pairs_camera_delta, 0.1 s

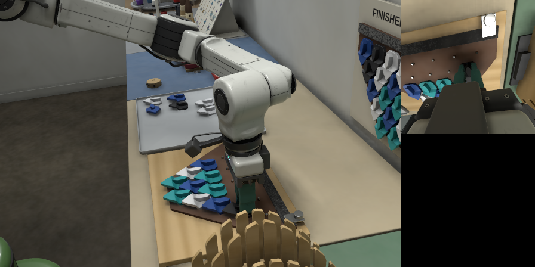R 86 133 774, 10 87 48, 17 46 -87, 17. Base. Camera 1334, -10 -87 -48

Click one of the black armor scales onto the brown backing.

position x=+0 y=+0 z=+0 rotation rx=+0.1 ry=+0.1 rz=+0.0 grip=+7 | base forward=+0 left=+0 turn_left=+0.0
